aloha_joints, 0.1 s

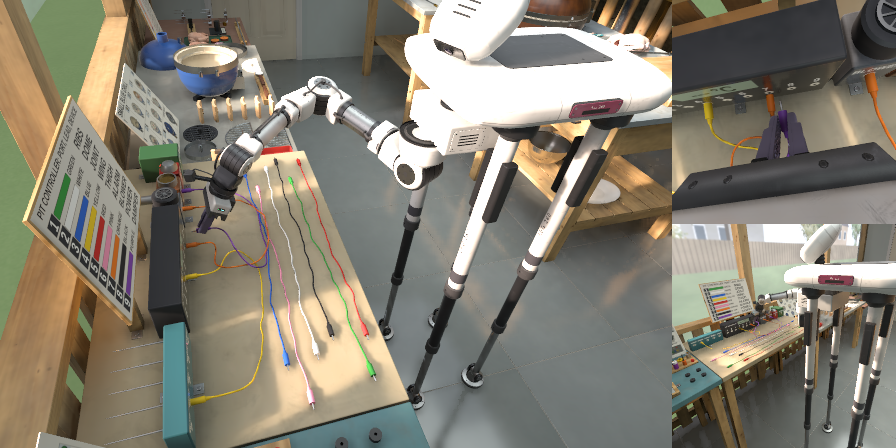R joints 62 104 -93 108 80 -62 50, 823 -57 86, 49 2 -87, 4 -100 0, 11. Torso joints 602. Base. Camera 766 849 882, -25 -70 -67, -96 29 5
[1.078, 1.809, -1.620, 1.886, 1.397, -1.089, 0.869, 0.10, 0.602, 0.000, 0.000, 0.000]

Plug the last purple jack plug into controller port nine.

[1.082, 1.811, -1.632, 1.882, 1.386, -1.086, 0.887, 0.00, 0.602, 0.000, 0.000, 0.000]
